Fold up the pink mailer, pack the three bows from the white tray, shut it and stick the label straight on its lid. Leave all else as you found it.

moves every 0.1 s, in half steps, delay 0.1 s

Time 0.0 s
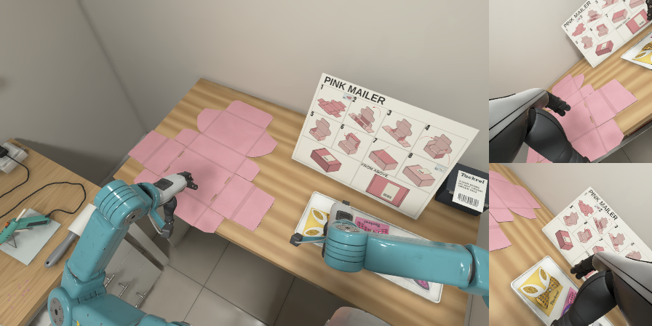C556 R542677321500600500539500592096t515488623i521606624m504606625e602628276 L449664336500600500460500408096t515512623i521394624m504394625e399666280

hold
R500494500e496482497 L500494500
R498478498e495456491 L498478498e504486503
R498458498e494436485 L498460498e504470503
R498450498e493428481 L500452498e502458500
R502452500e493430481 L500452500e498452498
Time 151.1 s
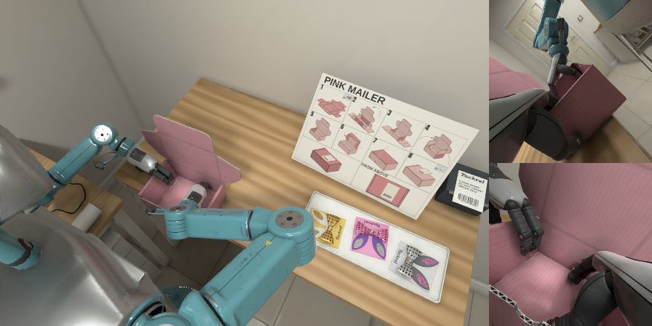C556 R445708358474595518544495590073t517502624i521590626m506590625e514645308 L418706379534594492417534545022t516464622i521427625m504427625e332684351

L495494507495502491500t501490497i500512497m500511497
L497494506497500493500t501488496i500513497
Lt501487496i499513497m500511497
Lt501486495i499514496
Lt501484494i499514496m500511496
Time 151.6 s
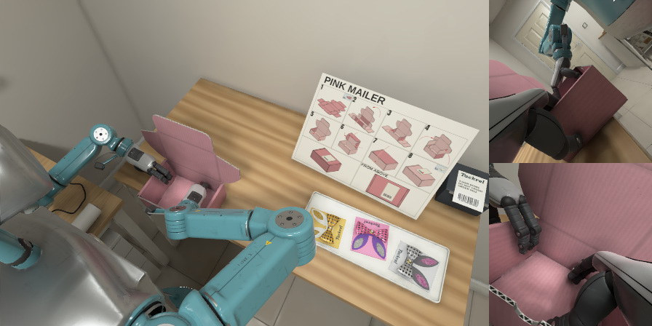C556 R445708358474595518544495590073t518502624i521590626m506590625e514645308 L417706380540591489420540544018t516464622i521430625m504430626e332684350

Lt501483493i500514496m500511496
Lt501482493
Lt501484494i500511497m500508497
L502496502501500504500t500493498i499504499m500503499
L504498501504498511500t500501500i499499500m500499500
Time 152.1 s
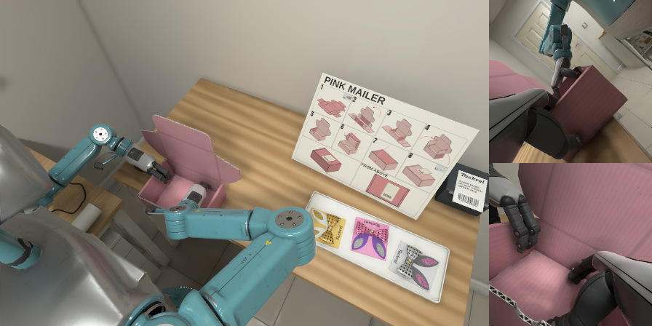C556 R445708358474595518544495590073t518502624i521590626m506590625e514645308 L417706380539591489420540544014t516463622i521433625m504433625e332684351

L506498499508498515500t500501500i500498500m500498500
L508500499509498518500t500499500i500501500m500501500
L511502498509498520500t500499499i501500500m501500500
L511500496511498522500t500501499i500498500m500498500
L513502494512498526500i500499500
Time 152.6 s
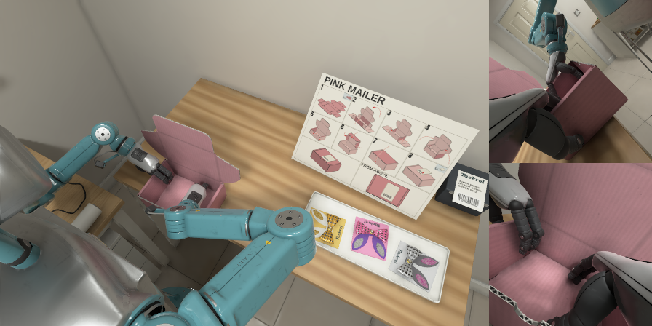C556 R445708358474595518544495590073t518502624i521590626m506590625e514645308 L418706379524597497414523545019t516466623i521433625m504433626e333682355

L513502494514498529500t499505502i500500501m500502500
L509502497511498520500t499505502i500503501m500505500
L504504499505500509500t499504502i500503501
L500506502500500500500t500502500i500506500m500506500
L497506504495500493500i500506500m500506500
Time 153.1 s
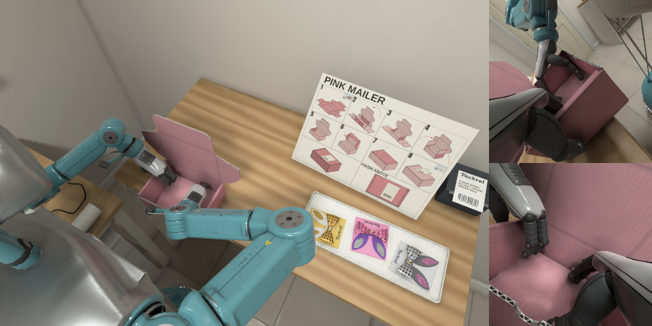C556 R445708358474595518544495590073t518502624i521590626m506590625e514645308 L419706378508599506411504545024t515474625i521434626m504435626e336681358

L495506505494500489500i500507500m500506500
L493504507494500489500i500506500m500501500
L493504507494502489500t500497500i500503499m500502499
L491504509494502489500t501487497i499509496m500506497
L491504507494500489500t502475492i499517492m500511495
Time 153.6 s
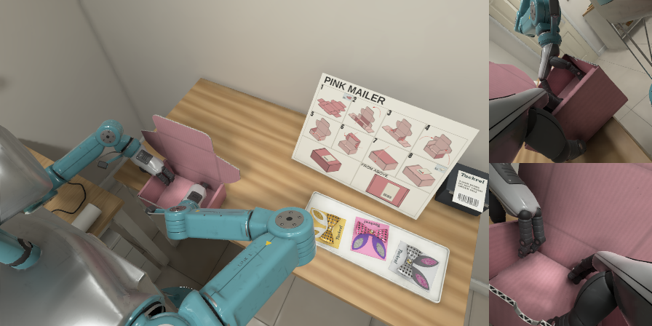C556 R445708358474595518544495590073t518502624i521590626m506590625e514645308 L419706379517599501412514545021t515474624i521438627m504438626e334681356

L491502509494500489500t504467486i499525489m500514493
L491500507494502487500t503471487m501514493
L495496505494502487500t503474488m501510496
L497494506496500487500i503519492
L497492506494500487500
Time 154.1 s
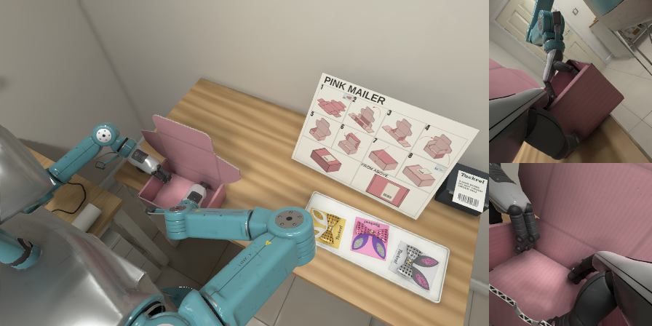C556 R445708358474595518544495590073t518502624i521590626m506590625e514645308 L418707379527596495415526546004t515462622i516444624m504443624e331682353

L497492506494500489500m500510495
L495492505494502489500i494517492
L495490503492502485500
L495490505492502485500
L495490505492504487500
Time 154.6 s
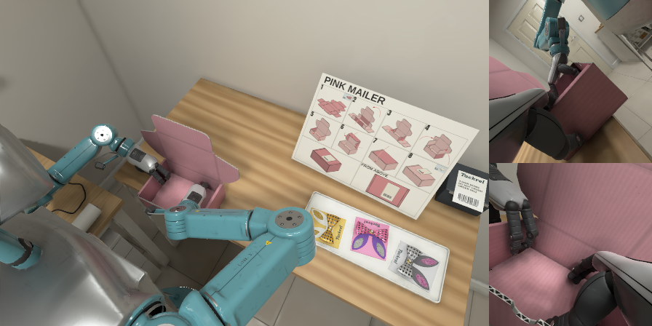C556 R445709358474595518544495590074t520502624i521590626m506590625e514645308 L418706380535594492417534544004t517465623i525446624m504446624e331683352

hold
L497490504
L497490504496502489500
hold
hold
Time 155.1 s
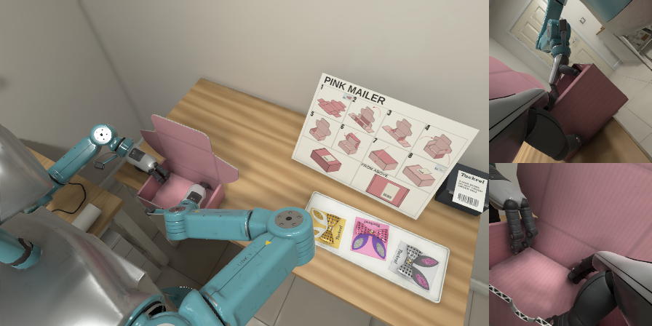C556 R444709358474595519544494590074t521502624i521590626m506590625e514645308 L417706380535593491417535544005t516466623i524446623m504446624e330683351

L498492500509500491500t503474488i496513494m500506496
L498492498525498496500t502479492i496510496m500504498
L499494496533496499500t502483494i496508497m500504498
L499496494536496502500t501487495i497507497m501504497
L501498494536494504500t501489496i498507497
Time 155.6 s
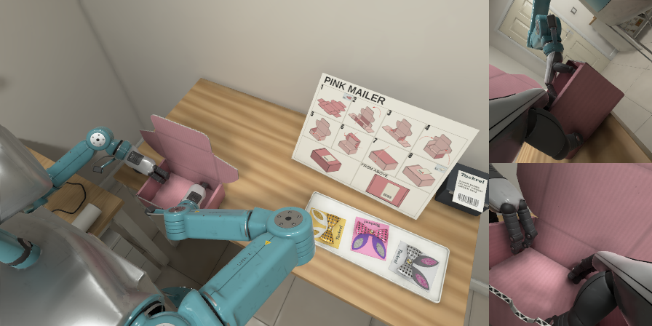C556 R444709358474595519544494589074t521502624i521590626m506590625e514645308 L417706380533594510415525547005t516464623i522445624m504444625e326683348

L501500496536494504500t501490497i499506498e486504475
L499502496536494502500t501492498i500505499m500504498
L499502496536494500500i500504499
L498504498535496494500t500490497i500506498m500506498
L498504498534498489500i499508498m500507498
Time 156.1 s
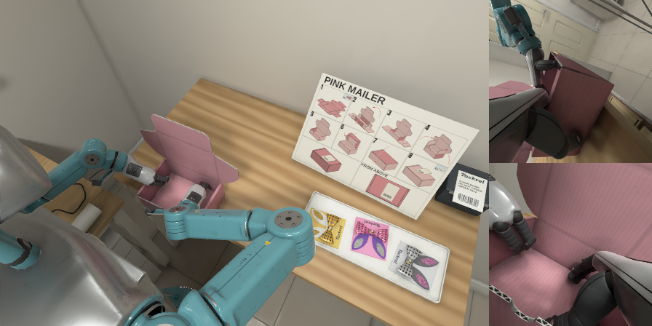C556 R444709358474595519544494589074t521502624i521590626m506590625e514645308 L417706379530587539413508548005t517464623i521444625m504443625e323684342

L498506500528500488500t500491497i499507498
L498508502522500489500
L498512502517500493500t499491497
L498518502515502494500t497491497i500506498
L498520502
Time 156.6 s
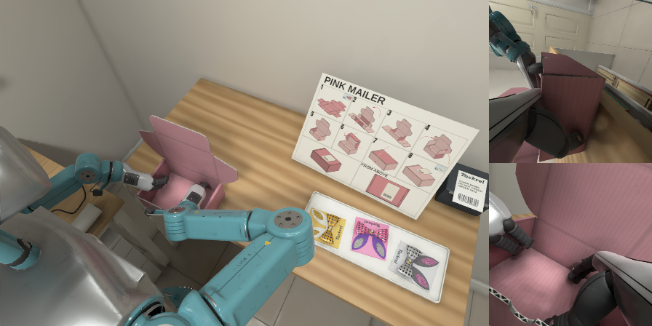C556 R444708358475595520544493589074t521501624i521590626m507590624e513645308 L417706379536574557413506548005t518464623i521445625m504444625e318684334

Lt498491497i500508497m500505498
hold
L498518502511502496500
hold
hold
L498522502
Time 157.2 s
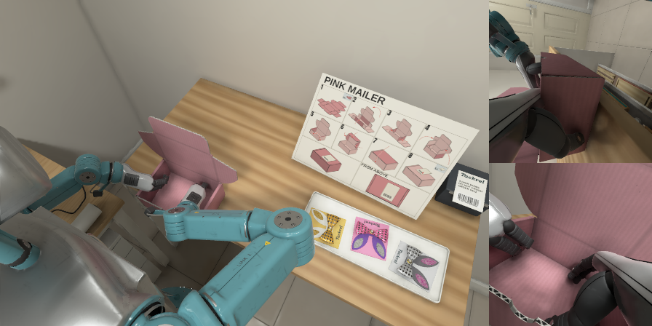C556 R444708358475595520544493589074t521501624i521590626m507590624e513645308 L417706379536574557412505548005t518464623i521445625m504444626e318685334

L498524502
hold
hold
hold
R505516497 L498514502
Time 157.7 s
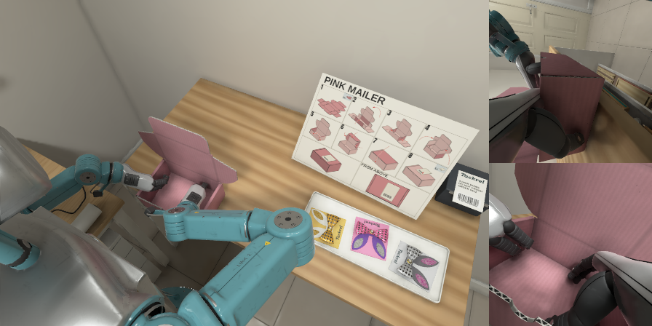C556 R444708358474595520544493589074t521502624i521590626m507590624e513645308 L417706379536574557412505548005t518464623i521445625m504444626e318685334

R507504497 L498506502
R508484501 L498504502e491500482
R511460508 L497504504
R514438514500502500500t499499500m498500500e514454502 L502506511
R519430521e516444501 L509508518505502497500
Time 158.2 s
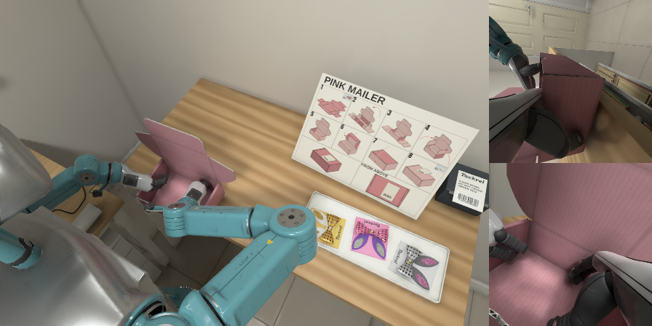C556 R446701359475595519545494589072t515504624i521590626m504590625e515640308 L417705380537572559413505549005t518465623i521445625m504445625e318685333

R523430522m500501500e517446495 L513508522
R527434519e520450487 L514508525502504498500
R539448510498496500500 L516508527i499507497m500503498
R548464504498492500500 L516510529
R559478497500488500500 L516510529504504499500
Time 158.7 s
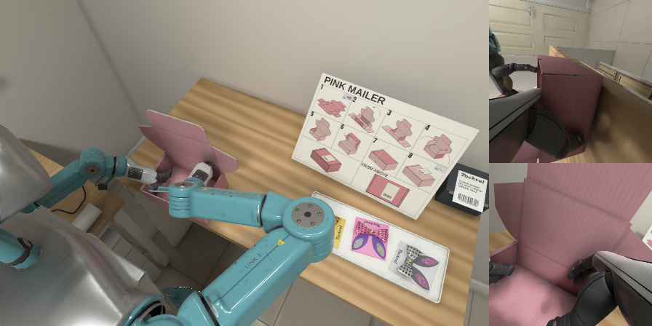C556 R454686363475595518544494590073t515503624i521590626m504590626e520629305 L420705386538572558413505550005t518465623i521445625m504445625e321685338

R560486494500488500500 L516510527
R539494494500492500500 L516510529
R514498498 L514508527505502497500t498493498i500505498m501502499
L509508520t499498500i500502500m500501500
L502508511t500501500i500499500m500500499
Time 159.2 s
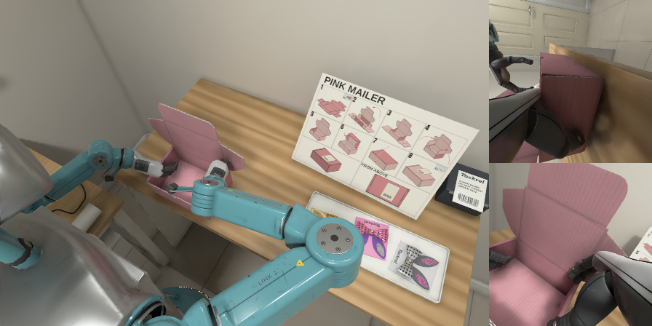C556 R464683362474595517537494593073t515503624i521590626m504591625e529625293 L423705392539572558414505551005t518465623i521445625m504445625e325685344

R500502500 Lt500501500i500499500m499499500
L498506502t500502500i500498500m500498500
L498506500502502498500t500502500i500497500m500497500
L496504499t499506500i500492500m500493500
L496498497500502500500t498512500i500486500m500486500
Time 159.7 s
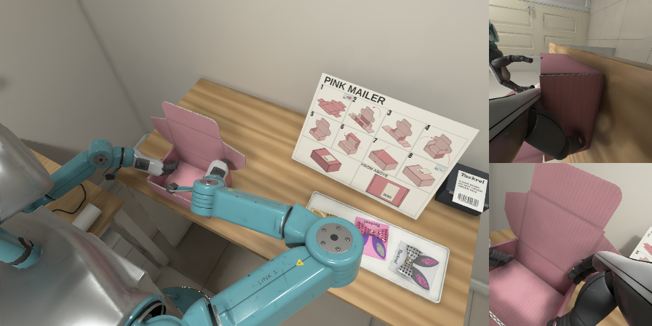C556 R464683362474595517538494592073t515503624i521590626m504591625e529625293 L423705393539571559414505551013t518469624i521441625m504441625e325685344

L497488495495500503500t498503500i500496500m500495500
L495464491486498510500t498506500i500494500m501494500
L494440489477498517500t498508500i500492500m501492500
L494430487472498520500t499515500i500485500m500486500e534478562
L496430489470496521500t499518500i500482500m500483500e544476566
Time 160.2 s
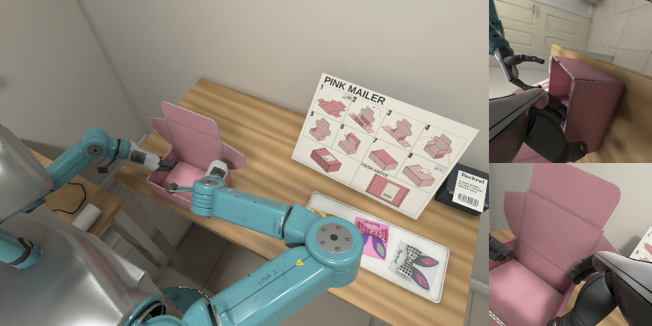C556 R464683362474595517538494592073t515503624i521590626m504591625e529625293 L421694390530582548413503550041t515482624i521426625m504426625e329681353

L497438491470492520500t500517500i500483500m500483500
L499450494471490516500t500510500
L501470496474482508500t500504500
L502486498478474500500
L500496500480470497500
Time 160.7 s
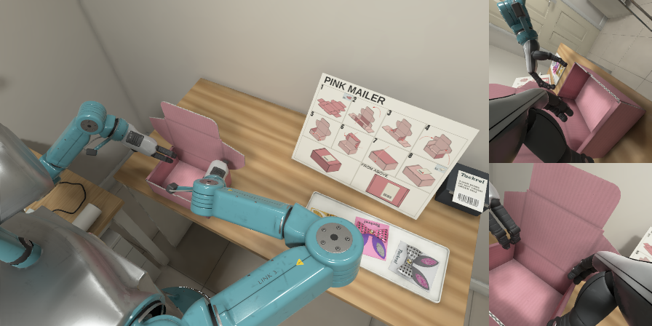C556 R464683362474595517538494592073t515503624i521590626m504591625e529625293 L421683388516594530407505536073t515497624i521410625m504410625e337677363

L500500500483468495500
L502500500483468493500
L502500498483468493500
L500500498483466495500
L500500500483466495500e509518481
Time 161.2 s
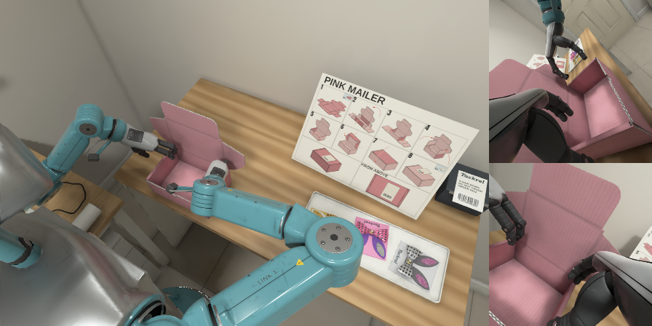C556 R464683362474595517538494592073t515503624i521590626m504591625e529625293 L421683387514597518401513506073t515497624i521409625m504409625e338680360

L500500500483468493500
L500502498483468493500
L500500498485466495500
L500502498485466495500
L500502500483468495500
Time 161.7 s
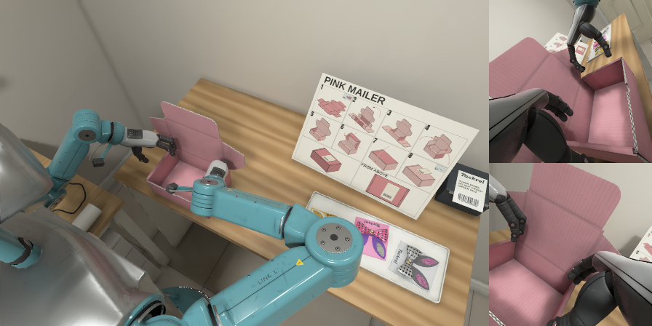C556 R464683362474595517538494592073t515503624i521590626m504591625e529625293 L421683387515599507405516473073t515497624i521409625m504409625e340684355

L500500500483468493500
L500500500483466493500
L500502498483466495500
L500502498483468495500
L500500500483468495500
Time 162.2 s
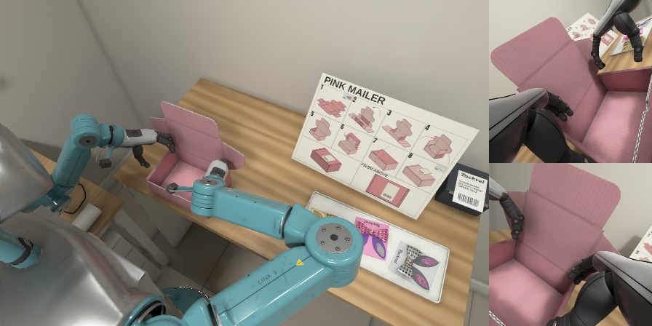C556 R464683362474595517538494592073t515503624i521590626m504591625e529625293 L421683386520598497417515446073t515497624i521409625m504409625e343687352

L500500500485468495500
L500500498485468495500e526514480
L498502498483468495500
L498502498483468495500
L500502500490480496500
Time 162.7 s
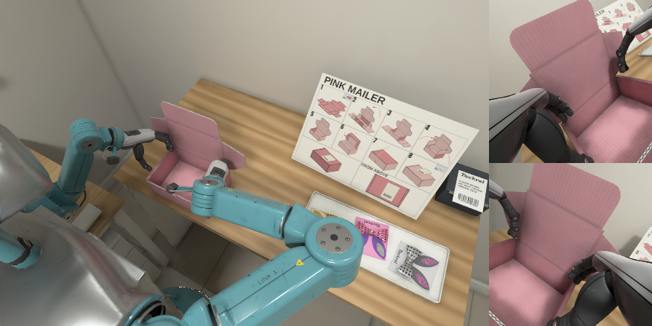C556 R464683362474595517538494592073t515503624i521590626m504591625e529625293 L421683385526596488438508422073t515497624i521409625m504409625e348691347

L500500500
hold
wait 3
L500498498
hold
hold
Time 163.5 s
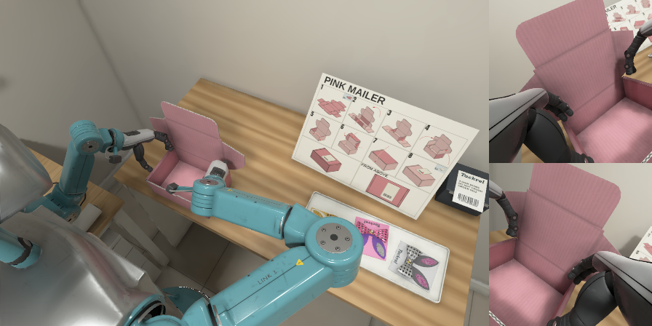C556 R464683362474595517538494592073t515503624i521590626m504591625e529625293 L421683385528595488443506418073t515497624i521409625m504409625e350691346

hold
R496510501500498500500 L494510499500498500500
R493522503 L490520498
R493526503500498500500e494510509 L490524498500498500500
R494522501 L494524499500498500500
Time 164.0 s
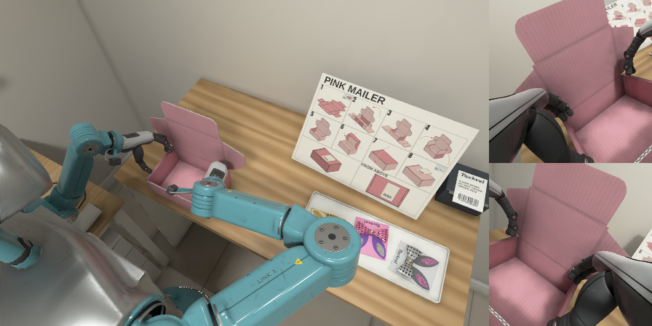C556 R463686362474595516537494593073t515503624i521590626m504591625e528627294 L420686385528595488443506418073t515497624i521409625m504409625e348692344

R496520501 L496522499
R500520500 L498520500
R500520500 L498524500
R502520500 L500530500
R502518500 L502530498t497500501
